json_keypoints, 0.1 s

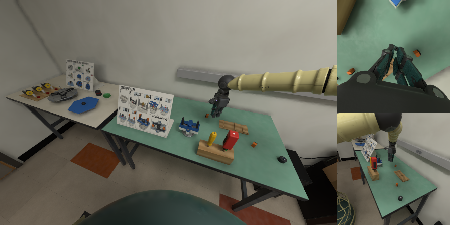R 768 -139 140, 0 -1 -100, 94 35 0, 9. Base. Camera 132 21 659, 72 20 -66, 26 -97 0
{"arm": {"points": [767.6, -138.4, 259.5, 754.0, -144.3, 139.5, 781.6, -133.9, 139.5]}, "base": [0.0, 0.0, 0.000]}

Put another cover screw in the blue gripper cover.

{"arm": {"points": [758.3, -88.6, 267.3, 748.3, -95.9, 147.3, 768.2, -80.5, 147.3]}, "base": [0.2, 0.0, 0.000]}
